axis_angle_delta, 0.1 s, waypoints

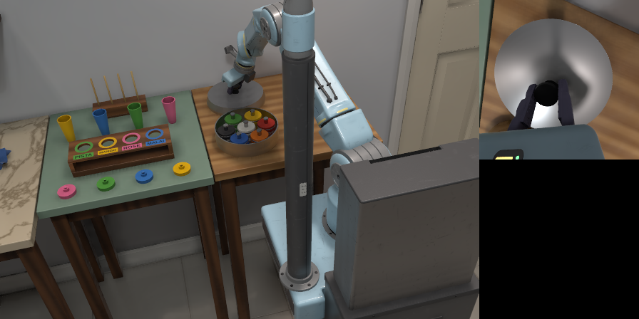R 725 155 913, 32 21 -92, 56 -83 0, 33. Base. Camera -740 396 1798, 77 -12 -63, -21 -97 -8

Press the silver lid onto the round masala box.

position: -0.7 0.1 4.7; rotation: 0.65 -0.47 0.59 0.1; gripper: 0.0
base: 0.0 0.0 0.0
